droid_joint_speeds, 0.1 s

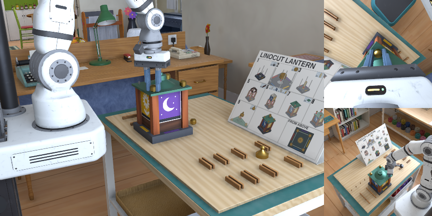R joints -12 7 139 0 34 144, 377 67 1024, 0 0 -100, -74 67 0, 24. Torso joints 572. Base. Camera -30 -1060 1368, 34 88 -33, 93 -37 -3

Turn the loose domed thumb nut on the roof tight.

[0.03, 0.02, -0.02, 0.00, 0.00, 0.37, 0.88, 0.000, 0.000, 0.000, 0.00]
